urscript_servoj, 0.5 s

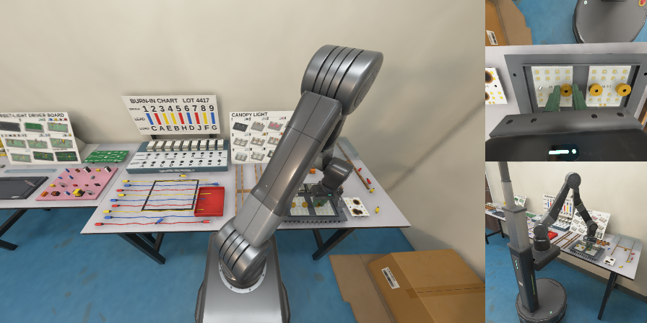R joints 47 40 104 0 36 -51, 293 -342 58, -1 0 -100, -8 100 0, 22. Torso joints 465. Base. Head 0 45. Camera -88 -2 709, 71 0 -71, 0 -100 0
servoj([0.8125, 0.7066, 1.8194, -0.0053, 0.6197, -0.8897])
rq_move(203)
set_torso([0.465])
set_base([0.000, 0.000, 0.0000])
set_head([-0.0012, 0.7840])

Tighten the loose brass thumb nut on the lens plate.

servoj([0.8134, 0.7088, 1.8166, 0.0003, 0.6227, 0.2028])
rq_move(224)
set_base([0.000, 0.000, 0.0004])
